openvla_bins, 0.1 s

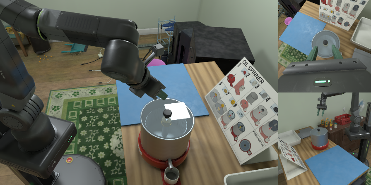R 58 -4 663, 46 30 84, 65 53 -54, 48. Base. Camera 1688, -1 -72 -70

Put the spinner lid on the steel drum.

done
